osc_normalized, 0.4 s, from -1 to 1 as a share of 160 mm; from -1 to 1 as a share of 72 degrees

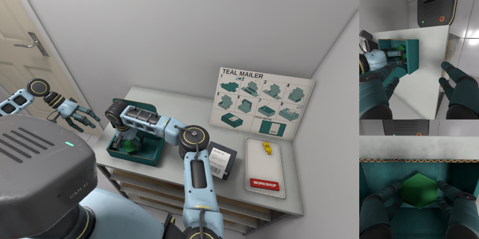R 409 129 838, -1 -1 -100, -2 100 -1, 67, tips 19 -41 131, 19 42 131, -19 42 131, -19 -41 131. L 405 305 933, 0 -58 -82, 0 82 -58, 85, tips 19 51 131, 19 -51 131, -19 -50 131, -19 50 131. Base. Camera 47 -204 1548, 61 17 -78, 25 -97 -1

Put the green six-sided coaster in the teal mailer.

[0.000, 0.002, -0.073, 0.000, 0.000, 0.000, 0.07, 0.000, 0.000, 0.000, 0.000, 0.000, 0.000, 0.000, 0.000, 0.000, 0.000, 0.000, 0.000, 0.000, 0.000, 0.000, 0.000, 0.000, 0.000, -0.52, 0.000, 0.000, 0.000, 0.000, 0.000, 0.000, 0.000, 0.000, 0.000, 0.000, 0.000, 0.000, 0.000, 0.000, 0.000]
